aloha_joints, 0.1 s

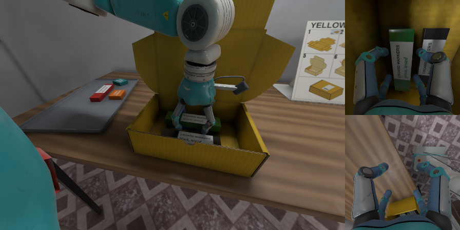R joints 94 60 -90 116 -83 75 117, 407 -198 924, 0 -1 -100, -72 70 0, 79, tips 0 -46 123, 46 0 123, 0 46 123, -46 0 123. L joints 72 50 -83 121 -112 81 -21, 381 179 818, 12 6 -99, -31 -95 -10, 77, tips 0 45 123, 46 0 123, 0 -45 123, -45 0 123. Torso joints 413. Base. Head 40 36. Camera 145 56 1020, 62 52 -59, 64 -77 0
[1.261, 0.881, -1.451, 2.112, -1.958, 1.411, -0.362, 0.61, 0.000, 0.045, 0.123, 0.046, 0.000, 0.123, 0.000, -0.045, 0.123, -0.045, 0.000, 0.123, 1.636, 1.050, -1.568, 2.027, -1.455, 1.302, 2.046, 0.63, 0.000, -0.046, 0.123, 0.046, 0.000, 0.123, 0.000, 0.046, 0.123, -0.046, 0.000, 0.123, 0.413, 0.000, 0.000, 0.000, 0.693, 0.624]

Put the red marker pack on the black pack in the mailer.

[1.263, 0.883, -1.450, 2.115, -1.955, 1.413, -0.361, 0.63, 0.000, 0.046, 0.123, 0.046, 0.000, 0.123, 0.000, -0.047, 0.123, -0.046, 0.000, 0.123, 1.636, 1.050, -1.568, 2.027, -1.455, 1.302, 2.046, 0.63, 0.000, -0.047, 0.123, 0.047, 0.000, 0.123, 0.000, 0.046, 0.123, -0.046, 0.000, 0.123, 0.413, 0.000, 0.000, 0.000, 0.691, 0.624]
